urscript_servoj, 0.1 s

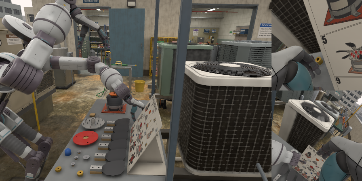R joints 130 53 -46 112 81 -115 50, 619 -274 564, 0 0 -100, 100 0 0, 119, tips 21 -14 152, 30 130 154, 6 130 155. L joints 121 0 -107 65 59 -76 97, 897 -165 52, 0 0 -100, -92 -39 0, 34, tips 21 -31 153, 34 -85 154, 9 -85 154. Torso joints 377. Base. Camera 753 -1294 637, 10 94 -31, 99 -10 2
servoj([2.2675, 0.9331, -0.8004, 1.9501, 1.4170, -1.9996, 0.8709]) # right
rq_move(0) # right
set_thumb([0.021, -0.014, 0.152]) # right
set_index([0.030, 0.130, 0.154]) # right
set_middle([0.006, 0.130, 0.155]) # right
servoj([2.1108, -0.0006, -1.8609, 1.1272, 1.0228, -1.3283, 1.6882]) # left
rq_move(182) # left
set_thumb([0.021, -0.031, 0.153]) # left
set_index([0.034, -0.085, 0.154]) # left
set_middle([0.009, -0.085, 0.154]) # left
set_torso([0.377])
set_base([0.000, 0.000, 0.0000])

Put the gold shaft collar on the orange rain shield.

servoj([2.1150, 0.0057, -1.8568, 1.1239, 1.0239, -1.3062, 1.6489]) # left
set_thumb([0.022, -0.031, 0.153]) # left
set_base([0.000, 0.000, 0.0001])
